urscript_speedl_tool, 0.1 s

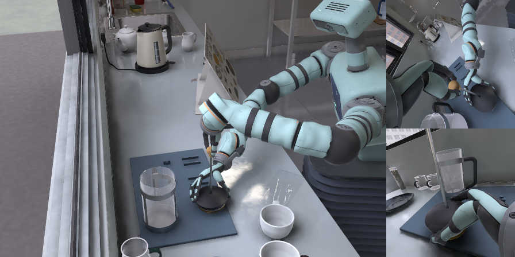R 36 848 987, 9 55 -83, -98 -8 -16, 81, tips 14 -13 101, 18 88 105, 4 90 104. L 38 673 988, 0 100 0, 24 0 -97, 21, tips 11 -21 105, 21 -54 105, 5 -56 105. Base. Camera 889, -1 52 85, 100 2 0

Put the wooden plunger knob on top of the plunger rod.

speedl(in_tool([0.000, 0.000, 0.000, 0.00, 0.00, 0.00]), a=5) # right
rq_move(17) # right
set_thumb([0.000, 0.000, 0.000]) # right
set_index([0.000, 0.000, 0.000]) # right
set_middle([0.000, 0.000, 0.000]) # right
speedl(in_tool([-0.004, -0.004, -0.001, 0.07, -0.03, -0.30]), a=5) # left
rq_move(181) # left
set_thumb([-0.004, 0.015, 0.004]) # left
set_index([0.002, -0.021, 0.003]) # left
set_middle([0.000, 0.000, 0.000]) # left
set_base([0.000, 0.000, 0.00])
